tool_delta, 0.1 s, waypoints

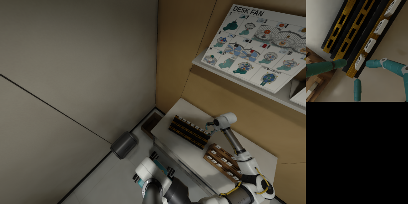R 520 953 300, -2 100 -1, 55 1 83, 42, tips 0 -30 199, 22 14 199, -22 14 199. Base. Camera 1126, 0 83 56, 100 0 0

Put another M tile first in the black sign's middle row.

R432459483500500500508t500498500i504502500m495502500 B500500500
